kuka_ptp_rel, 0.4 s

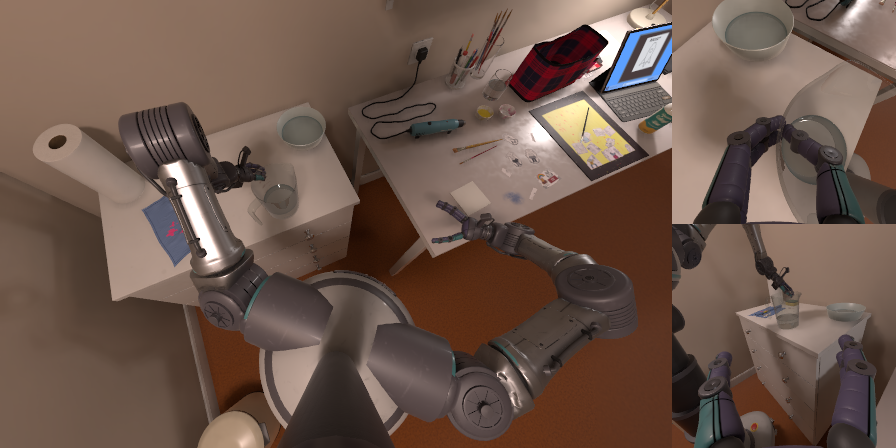R joints 102 41 28 81 36 -76 -49, 340 -126 983, -10 99 -7, 99 10 -2, 83, tips 0 -50 96, 8 49 97, -8 49 97. L joints 141 28 -36 117 101 -40 -65, 326 350 953, 64 -18 -75, -28 -96 -1, 0, tips 0 3 95, 8 -4 96, -8 -6 97. Torso joints 359. Camera 33 20 1571, 34 13 -93, 36 -93 0

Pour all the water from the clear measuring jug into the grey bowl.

L: PTP_REL {A1 0.80, A2 -2.93, A3 -0.58, A4 8.49, A5 20.19, A6 -0.34, A7 -7.93}
